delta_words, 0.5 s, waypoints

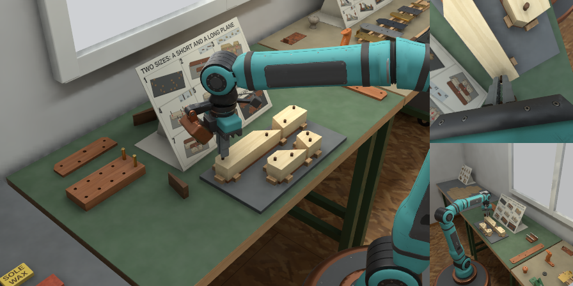R 16 792 1036, 2 100 0, 48 -1 -88, 7. Base. Camera 1730, 0 60 80, 100 1 0

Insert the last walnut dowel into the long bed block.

R down 13 close 7 B500500500
